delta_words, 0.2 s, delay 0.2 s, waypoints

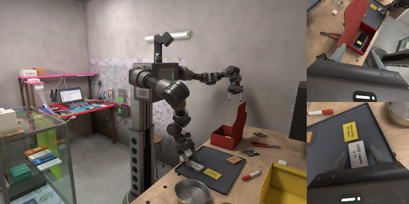R 223 533 851, 47 71 -53, -74 -1 -67, 71. L 634 285 1322, -24 71 -67, -94 0 34, 70. Base. Camera 571, 0 23 97, 100 0 0

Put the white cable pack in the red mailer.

R right 3 down 17 near 1 tipaway 0 L away 1 tipaway 0 B500500499
